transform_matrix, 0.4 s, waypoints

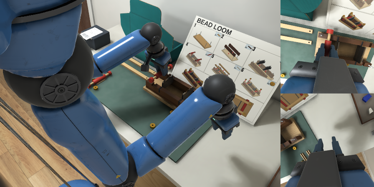R 486 -346 132, 32 -10 -94, -31 -95 0, 32. L 610 5 109, 35 1 -94, 0 -100 -1, 20. Base. Camera -16 -481 734, 51 51 -69, 70 -72 -1
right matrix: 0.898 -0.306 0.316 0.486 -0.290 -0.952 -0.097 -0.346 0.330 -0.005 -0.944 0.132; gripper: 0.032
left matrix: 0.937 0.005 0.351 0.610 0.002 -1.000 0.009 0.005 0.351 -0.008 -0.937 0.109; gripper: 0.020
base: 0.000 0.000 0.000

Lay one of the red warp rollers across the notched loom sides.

right matrix: 0.898 -0.308 0.315 0.485 -0.292 -0.951 -0.100 -0.347 0.330 -0.002 -0.944 0.132
left matrix: 0.935 0.003 0.354 0.610 0.002 -1.000 0.004 0.005 0.354 -0.003 -0.935 0.091; gripper: 0.000
